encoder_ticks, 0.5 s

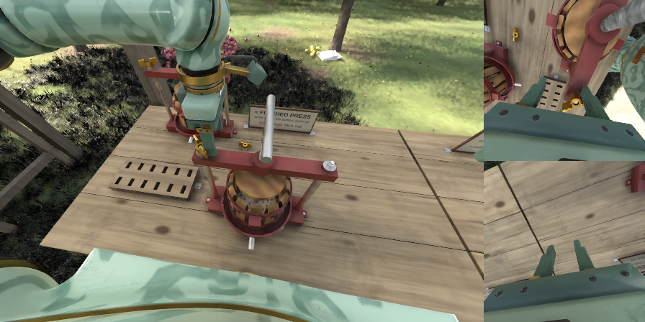R joints 103 79 -81 98 -134 132 -24, 420 -476 1096, 0 0 -100, 8 100 0, 36. L joints 114 34 -91 119 142 -110 34, 383 109 1103, 1 0 -100, -100 -7 -1, 68. Torso joints 340. Base. Head 9 54. Camera 138 11 1366, 58 9 -81, 15 -99 0
3217,2950,1123,3168,518,3545,1778,36,3347,2438,1009,3400,3659,796,2433,68,340,0,0,2048,2147,2662

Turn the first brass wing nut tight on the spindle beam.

3216,2949,1123,3166,518,3544,1778,36,3349,2549,1007,3452,3670,775,2388,68,340,0,0,2048,2145,2662
